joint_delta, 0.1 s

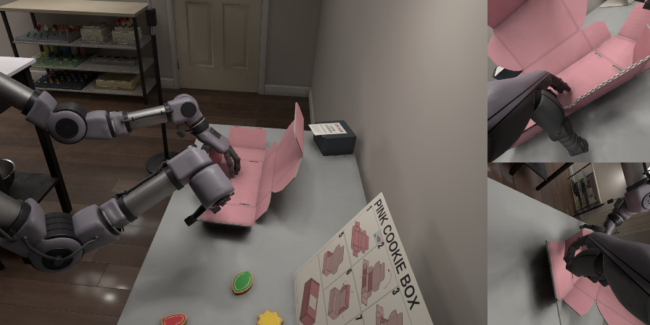R joints 25 -1 90 37 -89 -93, 598 -160 851, 47 2 -88, -4 100 0, 0, tips 32 78 95, 27 111 121, 5 40 64, -11 38 59, -27 36 54. L joints 42 -14 53 10 -67 -27, 666 65 819, -8 -6 -99, -83 56 4, 96, tips 15 13 121, 25 -101 126, 5 -110 124, -16 -106 122, -40 -102 103. Torso joints 518. Base. Camera 304 -843 1506, 37 74 -56, 90 -44 2

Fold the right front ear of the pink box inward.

R576488400485460534500t500500500i500499500m500500500r500500500l500500500 L504500485494493506500t500500500i500500500m500506502r499500500l500500500 B500500500
